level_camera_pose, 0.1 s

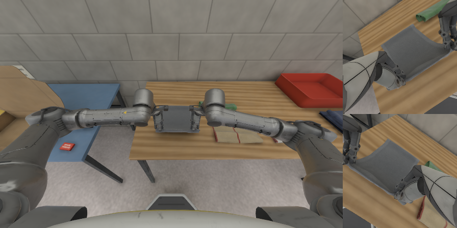R 123 531 366, -12 92 -36, -8 36 93, 0, tips 17 40 135, 26 55 136, 7 56 135, -11 51 132. L -62 532 367, 12 92 -37, -9 -36 -93, 0, tips 17 -39 135, 25 -55 136, 5 -54 135, -11 -52 132. Base. Head 0 49. Camera 644, 0 75 66, 100 0 0
R531633341488592464492536593000t500500500i500500500m500500500r500500500 L484633342512592463491464407000t500500500i500500500m500500500r500500500 B500500500 E500500

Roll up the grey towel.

R531637337489590457491542590000t506539480i493478490m499489494r500501500 L484638338511590457491458410000t505461482i494522490m500510495
